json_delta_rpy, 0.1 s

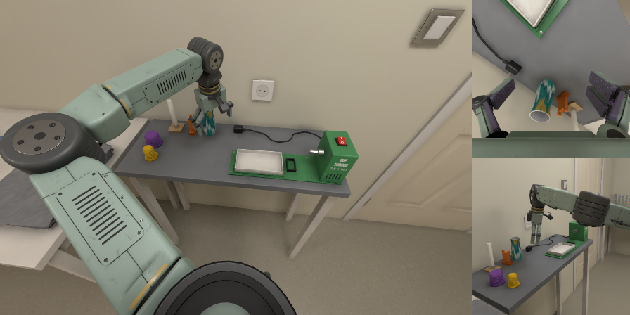R 798 -10 122, 19 -2 -98, -46 88 -11, 120. Base. Head -8 46. Camera 236 -11 523, 69 -10 -72, -14 -99 0

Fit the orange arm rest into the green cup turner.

{"arm": {"position": {"x": 13.1, "y": 16.7, "z": 7.8}, "rotation": {"roll": 1.2, "pitch": -1.5, "yaw": -5.4}}}
